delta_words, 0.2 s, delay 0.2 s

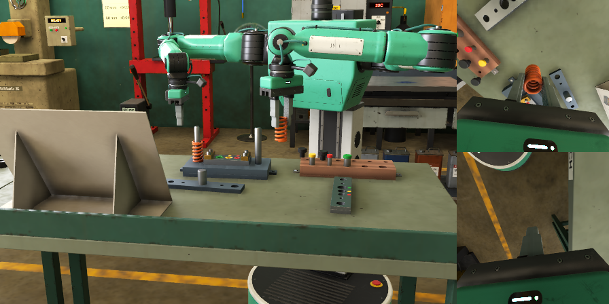R -178 383 1784, 0 100 0, -17 0 -98, 0. L 136 288 1324, 0 100 -1, -82 -1 -57, 31. Base. Camera 474, 0 27 96, 100 2 0

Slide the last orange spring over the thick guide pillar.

R right 0 L left 36 up 27 away 93 tipaway 0 close 31 B500500500
